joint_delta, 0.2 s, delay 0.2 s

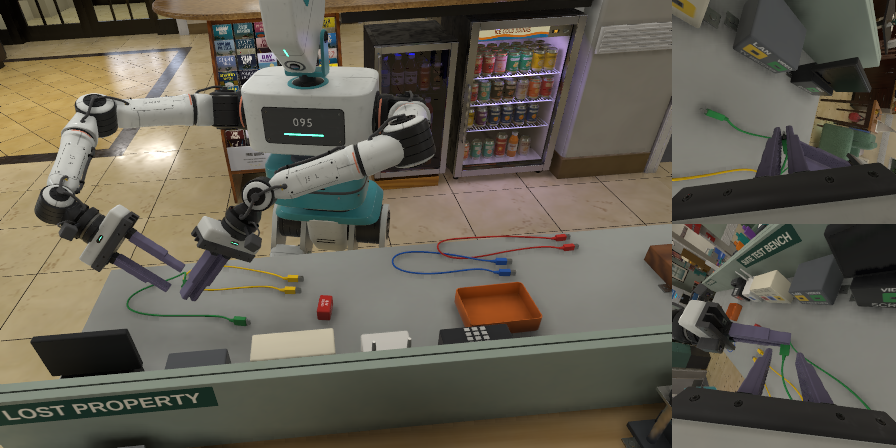R joints 109 54 -121 77 -22 68 -22, 523 -202 124, -1 78 -62, 40 -57 -72, 44. L joints 105 8 -110 89 82 -35 -46, 542 -156 101, 39 -56 -73, 52 -51 68, 10. Torso joints 269. Base. Camera 1158 304 762, -79 -18 -59, -19 98 -5

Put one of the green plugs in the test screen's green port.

R484488501534486444505500 L500500500500500500500490
